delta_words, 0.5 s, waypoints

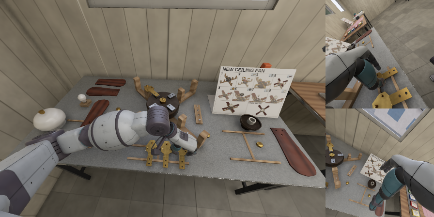R 391 103 218, 0 100 0, 16 0 99, 119, tips 21 -14 152, 30 130 154, 6 130 155. L 95 559 212, -1 100 0, -100 -1 8, 19, tips 21 -31 153, 23 -86 154, 9 -54 93. Base. Camera 613, 0 75 67, 100 0 0

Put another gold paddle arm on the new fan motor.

R right 0 L right 1 down 2 near 2 tipaway 0 open 1t500500500i501501500m500500500
